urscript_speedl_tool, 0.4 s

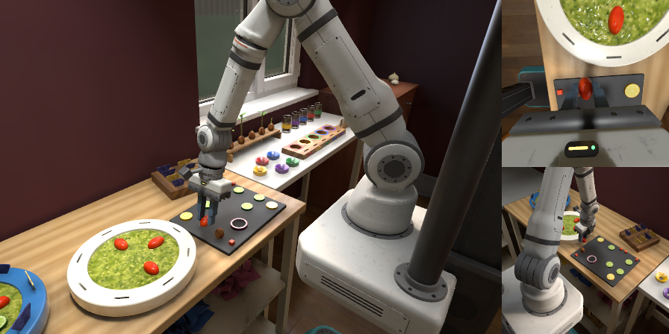R -107 523 712, -11 98 -17, -81 1 58, 27. Base. Camera 1406, 1 45 89, 100 -3 0

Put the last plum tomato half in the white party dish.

speedl(in_tool([0.228, 0.068, 0.045, -0.02, -0.02, 0.04]), a=5)
rq_move(194)
set_base([0.000, 0.000, 0.000])
